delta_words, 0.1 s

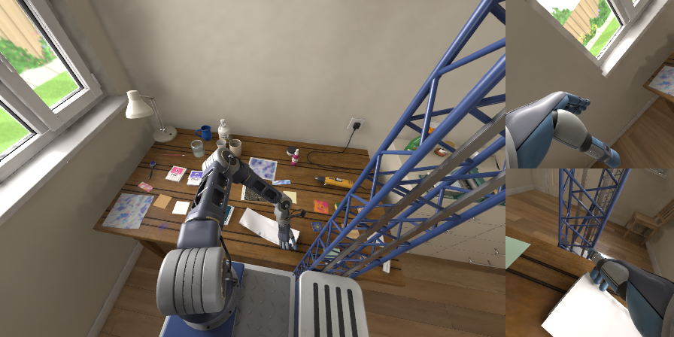R 184 919 330, 46 88 4, -35 23 -91, 0, tips 54 80 67, 20 68 88, 4 71 93, -11 66 89. L -536 368 115, 0 100 0, 99 0 -17, 81, tips 13 10 103, 18 -89 104, 3 -89 105, -11 -90 102. Camera 964, 0 77 64, 100 0 0

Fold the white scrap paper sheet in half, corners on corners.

R right 13 down 11 near 6 tipaway 0t500500500i500500500m500500500r500499499 L tipaway 0
